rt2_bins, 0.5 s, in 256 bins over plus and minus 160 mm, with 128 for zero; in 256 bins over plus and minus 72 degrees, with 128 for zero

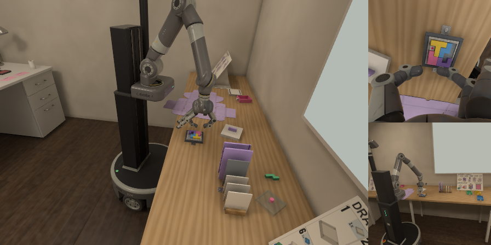R 437 -180 59, 0 0 -100, -96 -30 0, 30, tips 0 -27 158, 30 125 157, 0 26 161, -30 122 159. Base. Camera 596 -1126 655, -22 83 -52, 95 30 6

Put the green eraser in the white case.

0 138 143 140 128 128 146 204 128 128 128 128 128 128 128 128 128 128 128 128 128 128 128
